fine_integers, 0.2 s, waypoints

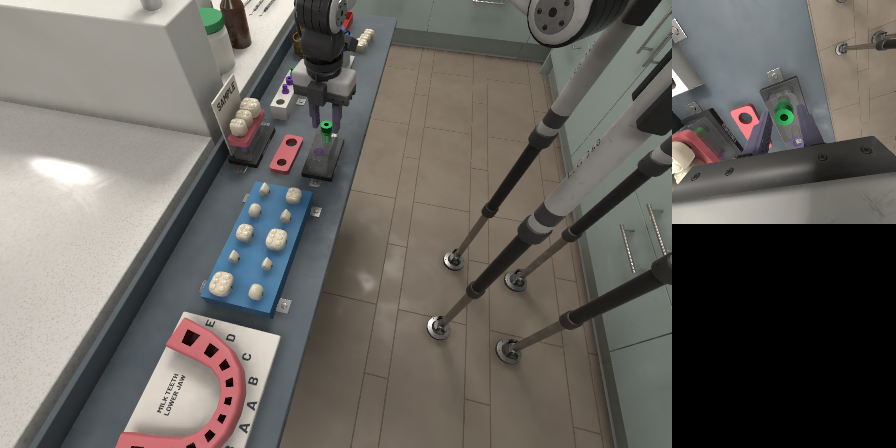R 606 164 935, 0 0 -100, -100 -1 0, 35. Base. Camera 378 669 1403, 21 -50 -84, -93 -37 -1
60605,16409,93494,-22342,22069,29,3524,0,0,0

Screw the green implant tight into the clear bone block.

60548,16429,93498,-29738,9973,6,3524,-1,-1,0
